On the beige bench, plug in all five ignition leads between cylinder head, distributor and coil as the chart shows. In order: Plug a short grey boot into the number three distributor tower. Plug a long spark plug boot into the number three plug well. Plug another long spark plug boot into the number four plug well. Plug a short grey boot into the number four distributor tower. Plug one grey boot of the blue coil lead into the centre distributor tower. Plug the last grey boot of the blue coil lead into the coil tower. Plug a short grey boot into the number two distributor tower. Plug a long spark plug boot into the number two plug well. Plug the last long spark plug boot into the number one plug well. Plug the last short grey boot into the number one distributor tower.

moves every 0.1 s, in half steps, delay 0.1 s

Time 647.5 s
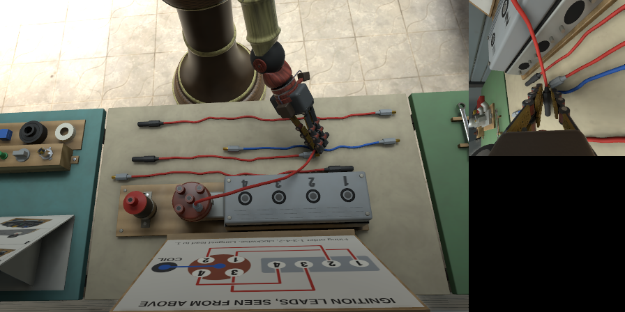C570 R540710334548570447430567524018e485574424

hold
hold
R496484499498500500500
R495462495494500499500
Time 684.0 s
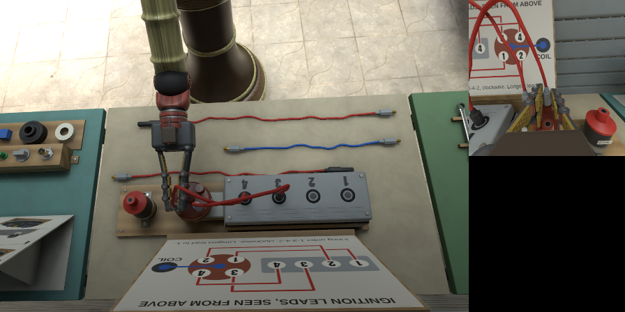C570 R453676288502524403400501498017e452581425

R500518502
R500526502
hold
hold
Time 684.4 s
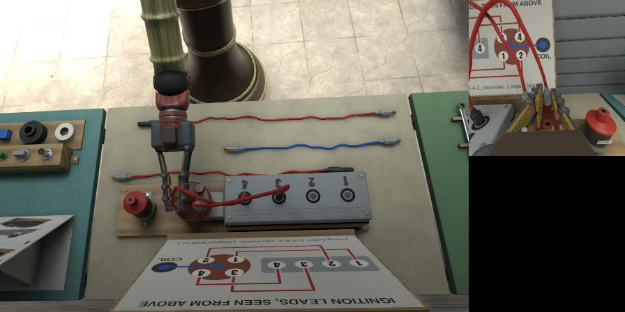C570 R453676288502524403400501498017e452582424

R501512504500500500500
R500502506492500498500
R500498506488500497500
R499496506490500498500
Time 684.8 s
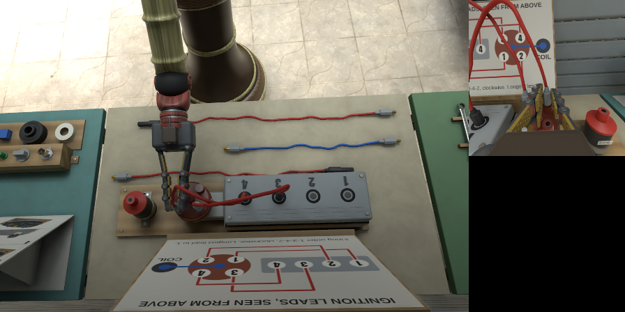C570 R453676288502520402400501498017e452584425

hold
R501494504498500500500
hold
hold
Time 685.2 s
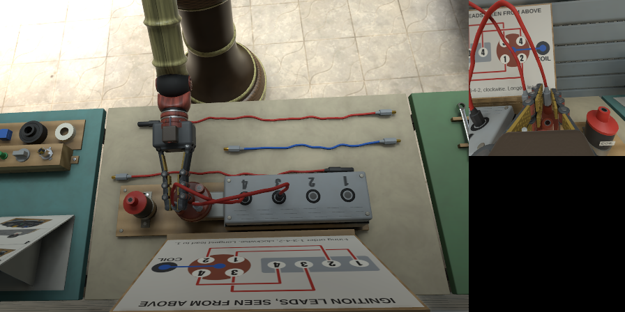C570 R453676289503516401400502498017e451584425

hold
hold
R501492504
R500492506
hold
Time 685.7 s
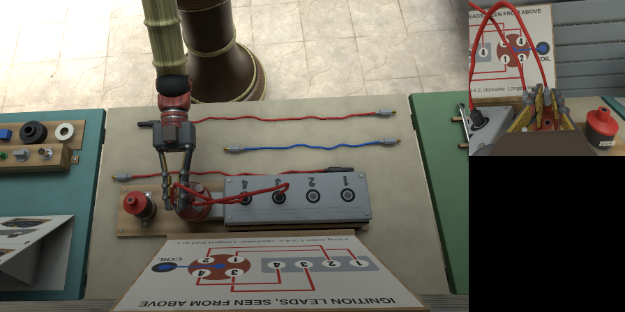C570 R453676289503516401400502498017e451584425

hold
R500502506
R500510506
R500518506
R501524504
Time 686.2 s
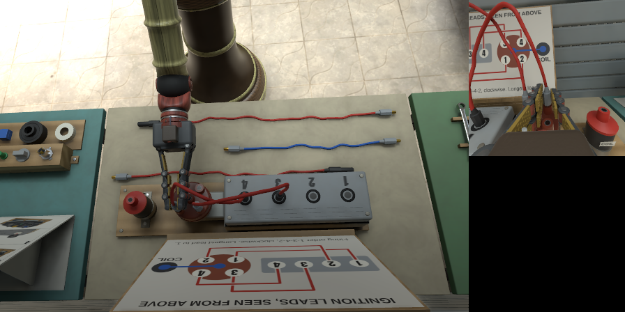C570 R453676289503515401400502498017e451586424

R501524504
hold
R501506504
R499500506
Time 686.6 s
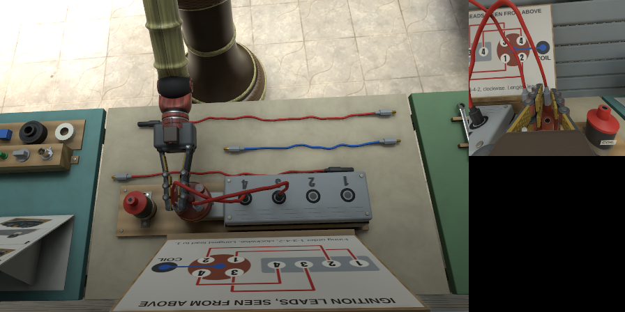C570 R453678289502515401400502498017e451587424

R499494506
R499490506
hold
R500490506
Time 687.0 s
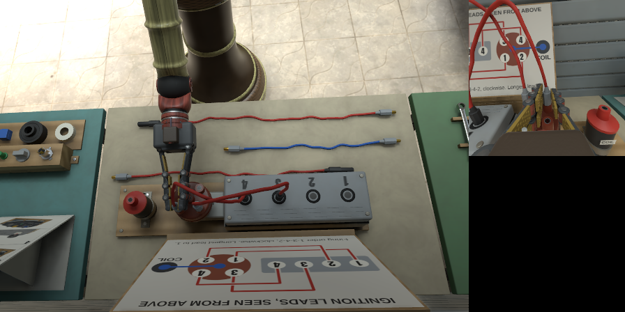C570 R453678289503516401400502498017e451585425

hold
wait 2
R500492506500500500510
R500494506
hold
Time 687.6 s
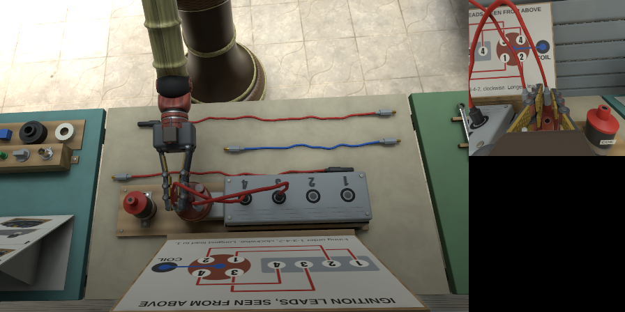C570 R453678289503516401400502497017e451585425

hold
hold
hold
R501498502
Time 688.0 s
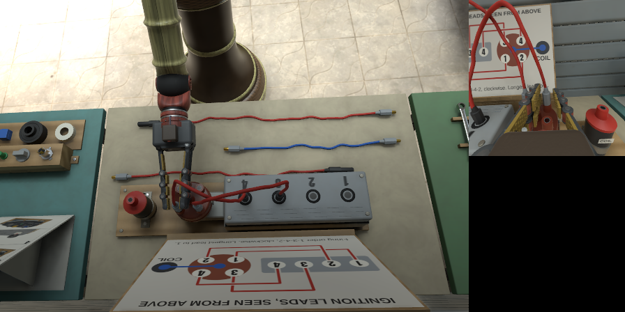C570 R453677290503516401400502498028e451585425

R503492521506500501500
R504482542512500503500
R508472551518498511500
R510470552527494517500
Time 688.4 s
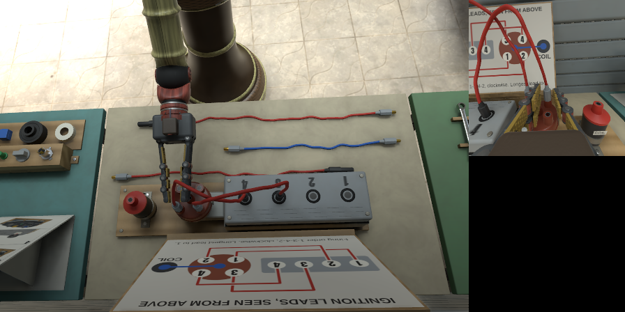C570 R454675296503524403400499497028e452575429

R512468550530492522500
R515468549529490524500
R519468548529488524500
R521466547529486524500
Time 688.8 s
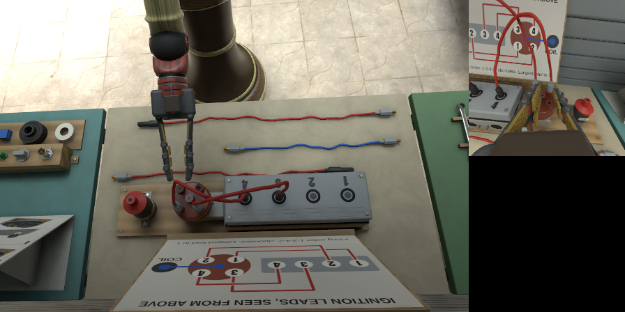C570 R457669307503545411402483488028e453558437

R523464547529484524500
R527466550528484521500
R531468549526482521500
R534476547526478521500
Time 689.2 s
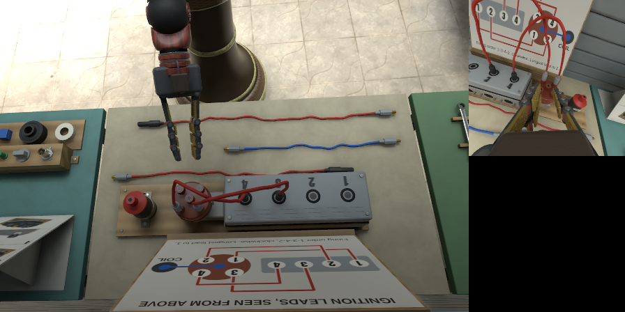C570 R462662317504562422408471472028e455544444

R538484547528478521500
R539492543526476519500
R540502537525476516500
R535514533523478514500
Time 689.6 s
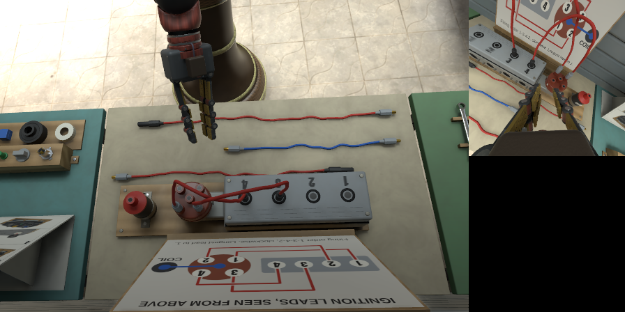C570 R471661326507576435420465451028e458537447

R534522529523480514500
R533530525525478515500
R530536522525474516500
R527540517523472516500
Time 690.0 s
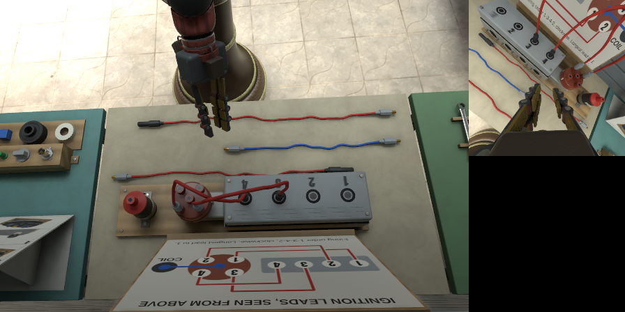C570 R478669331506587451434467433028e461538442

R523540514521472514500
R519540513521472514500
R516542510521472514500
R516544510523472514500
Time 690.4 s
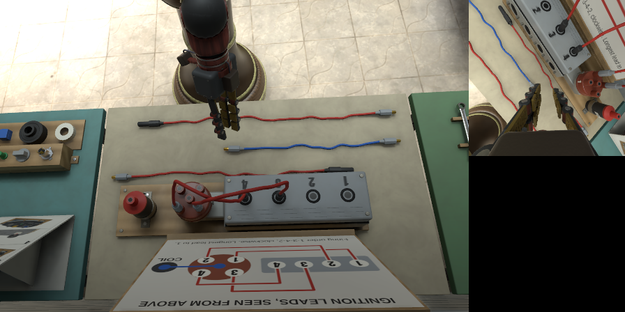C570 R482678333505594467453473416028e465543434

R515546508521472514500
R513546505521472514500
R509548506521472514500
R507548506521472514500
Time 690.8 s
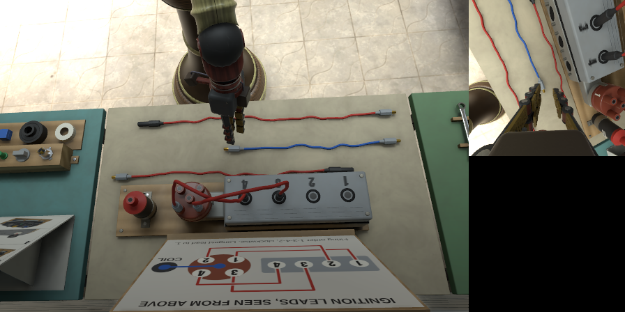C570 R485689334499599484475485404028e469553424

R505548505520474511500
R503544503518476511500
R501542504515480508500
R499538504511488505500
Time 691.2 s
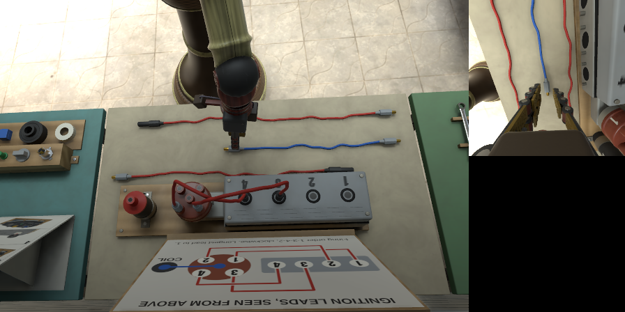C570 R487700335493600498494498400028e473565416

R497524503505494503500
R498508501
hold
R499496504
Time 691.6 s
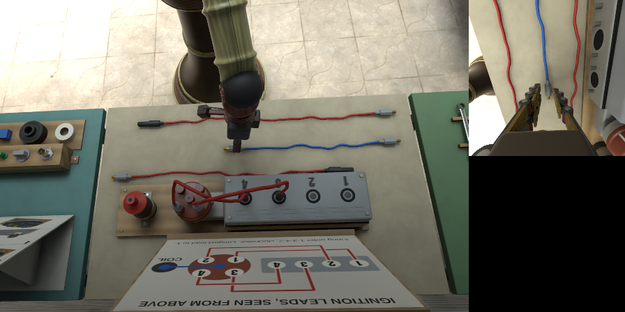C570 R486704335491600500496500400028e473568415

hold
hold
Re503504480
R496498499
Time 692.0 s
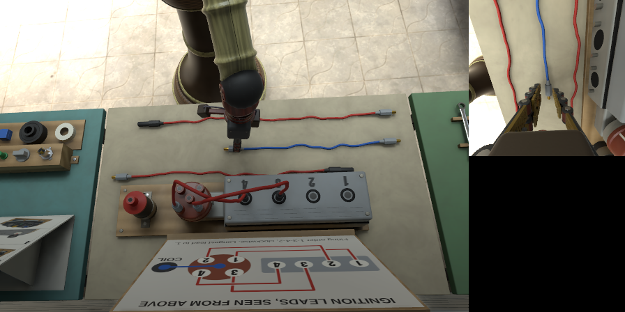C570 R487704335491600500496500400028e474568414

hold
R498498501
hold
R500496502
hold
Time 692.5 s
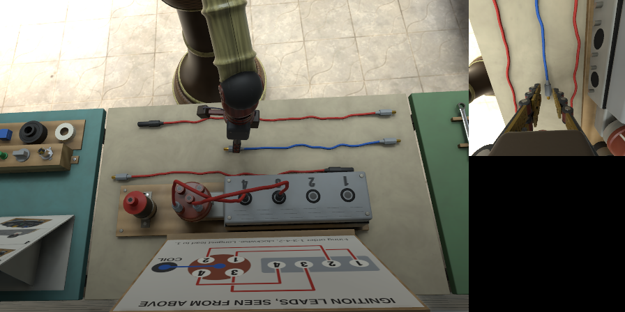C570 R486704335491600500496500400028e473568414

R500506498
R500516498500498500500
R500526500
R498530500
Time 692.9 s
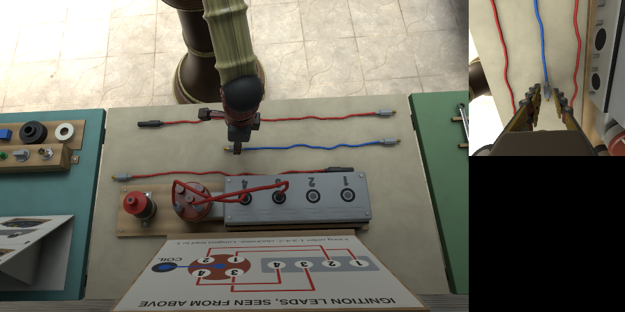C570 R487708334491600500497500400028e474571413

R498526501
R497516503
R497504503498498500500
hold
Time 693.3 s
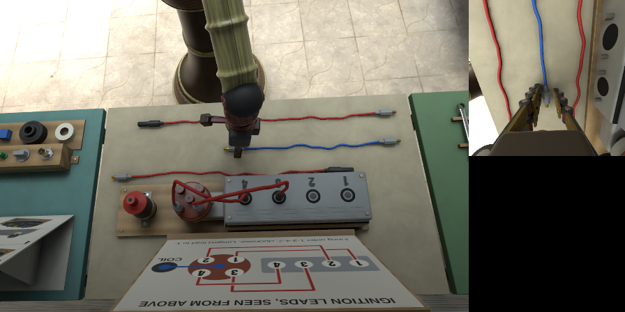C570 R486713334491600500498500400028e474574412

hold
R498496501500500500472
hold
hold
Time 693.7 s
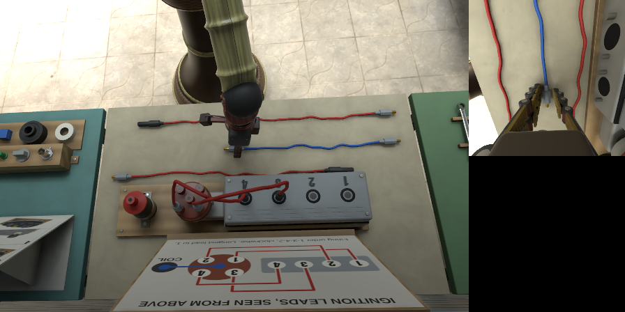C570 R486713334491600500498500400028e474574412

hold
hold
hold
hold
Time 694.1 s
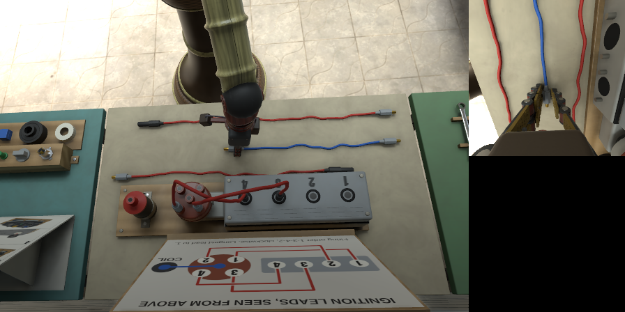C570 R486713334491600500498500400017e474574412

hold
R500494502
R500478502497504497500
R498460500493508496500
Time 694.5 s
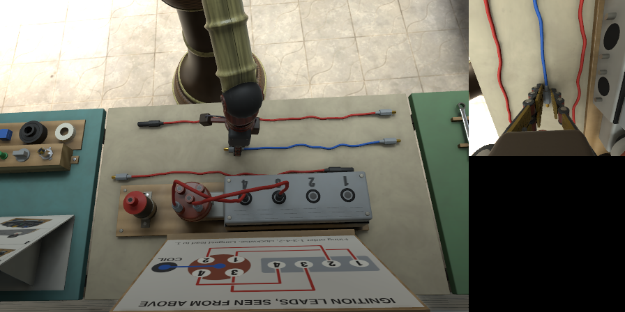C570 R486711334491600499497499400017e474573412

R497450497487514493500
R495454495482522489500
R494460492481526487500
R492462490481526487500
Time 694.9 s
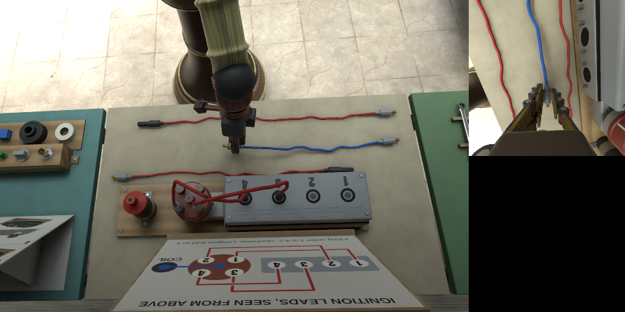C570 R486702333498599488482487402017e471562417

R493464488479526486500
R491466485479526486500
R489468485479526486500
R488468483479526486500
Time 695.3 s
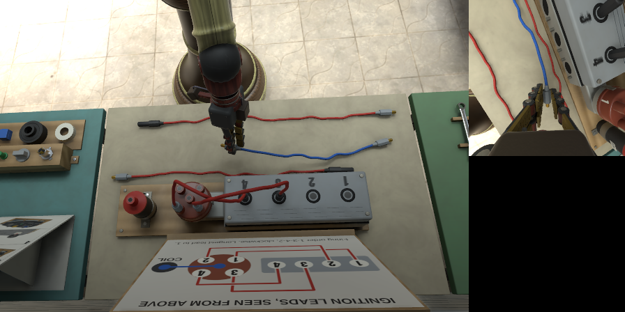C570 R484695329504596472461476411017e467555423

R488470483479526485500
R486472480479526485500
R482474481479526486500
R481472479477524486500
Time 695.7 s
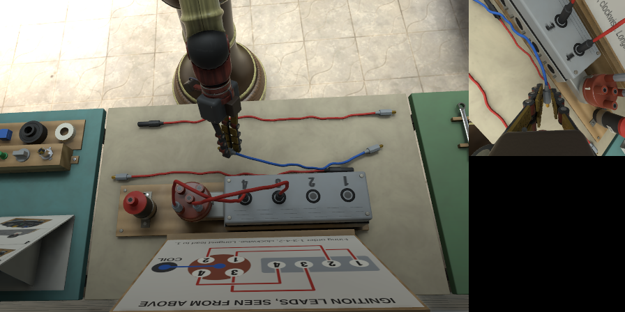C570 R481690324507590456442468425017e464552427

R481474477477524484500
R479476476475524484500
R477474476475522485500
R477474478475522484500
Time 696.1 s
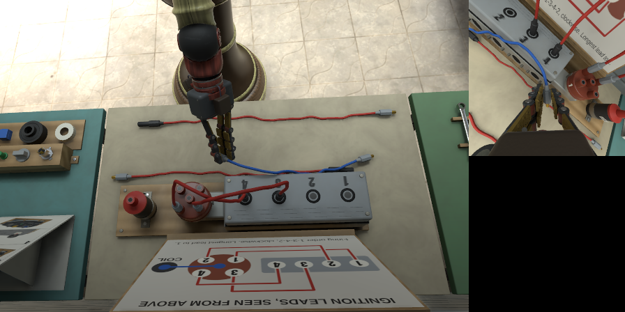C570 R477685319508580440426464443017e462553431

R475472477474522481500
R472472479474520481500
R474472479473518483500
R474474479475518484500
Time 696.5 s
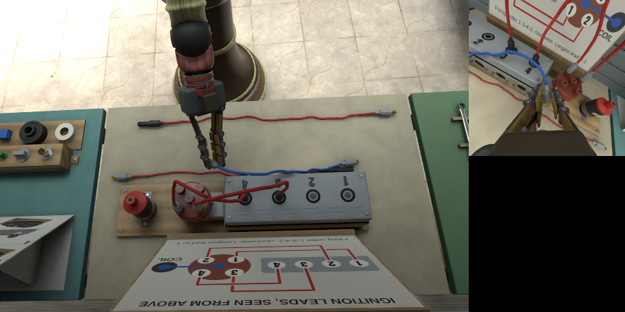C570 R472679313508566425414466462017e459556435

R473474483474520481500
R473472483474518479500
R473472483474516479500
R476470482472516479500
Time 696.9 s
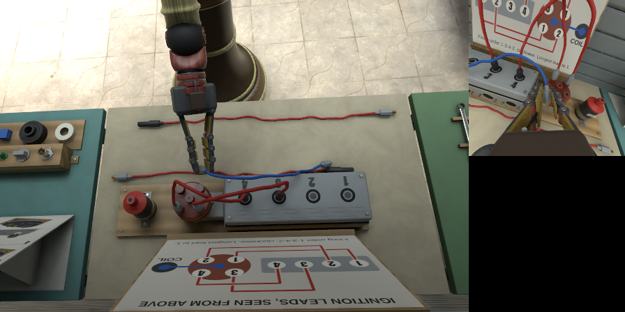C570 R466674309506550413405475479017e457559436

R476474482472514481500
R476476480472512481500
R477480476470512478500
R482488475470510478500
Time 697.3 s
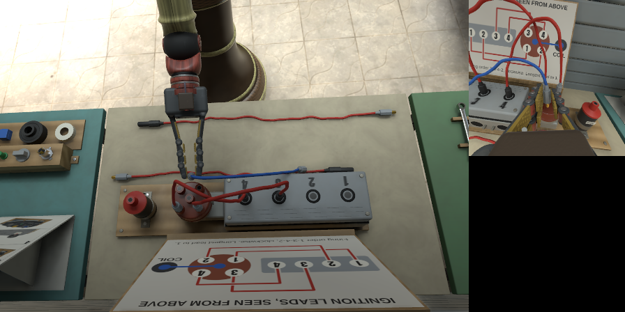C570 R461670304503530405401488493017e455566435

R486496474472506481500
R490500475475504484500
R496508476480504489500
R499510479487502495500
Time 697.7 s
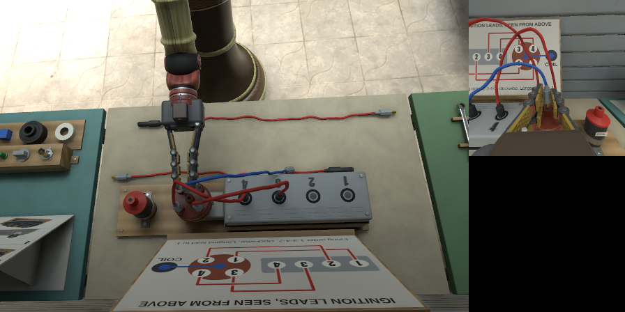C570 R459670297502512401400499498017e455579430

R501506488492500498500
R500498498498500500500
R499496504
Re505482454
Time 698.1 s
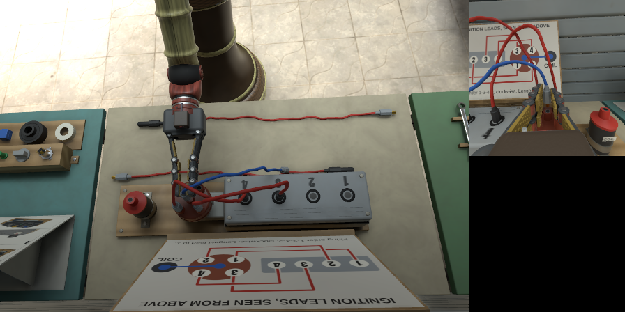C570 R459671296502509400400500498017e455582429

Re505484454
Re505484454
R502496500
Re505482454
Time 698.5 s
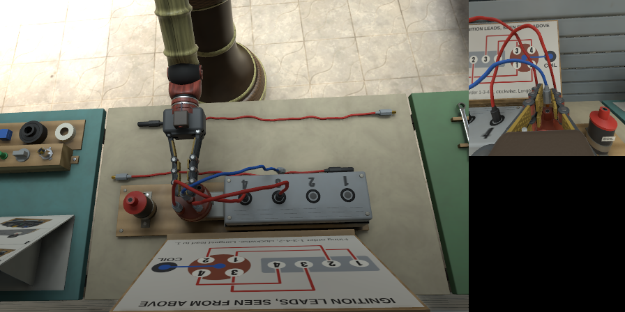C570 R459672295502509400400500498017e455582429

hold
hold
hold
hold
R501496502
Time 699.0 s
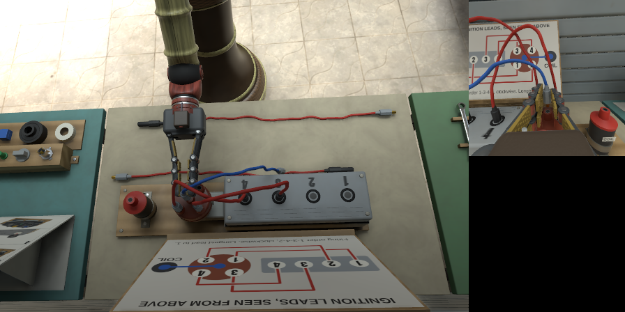C570 R459672295502509400400500498017e455582429

hold
hold
hold
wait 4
R499502506497500497500
